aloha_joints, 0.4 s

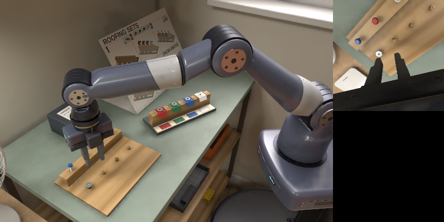R joints -7 62 33 0 85 68, 694 75 103, -1 0 -100, -88 -48 1, 28. Torso joints 455. Base. Camera 554 616 672, -8 -79 -61, -100 9 1
[-0.117, 1.080, 0.582, 0.001, 1.485, 1.188, 0.25, 0.455, 0.000, 0.000, 0.000]

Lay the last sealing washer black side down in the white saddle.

[-0.148, 1.225, 0.433, 0.003, 1.484, 1.219, 0.25, 0.455, 0.000, 0.000, 0.000]
